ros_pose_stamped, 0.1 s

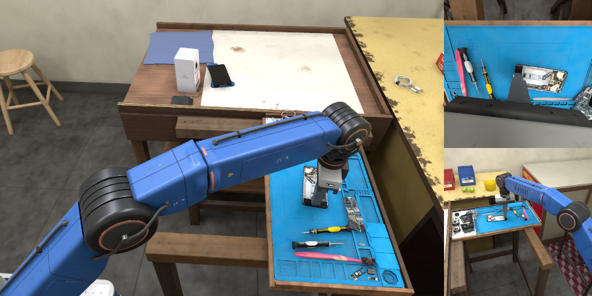R 1076 349 742, 1 0 -100, 15 99 0, 0. Camera 841 -173 1470, -4 70 -72, 100 6 0
pose: {position: {x: 1.0763, y: 0.3485, z: 0.7421}, orientation: {x: 0.073, y: 0.997, z: 0.000, w: 0.004}}
gripper: {position: 0.0000}

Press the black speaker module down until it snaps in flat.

pose: {position: {x: 1.0753, y: 0.3481, z: 0.7375}, orientation: {x: 0.073, y: 0.997, z: 0.001, w: 0.004}}
gripper: {position: 0.0001}
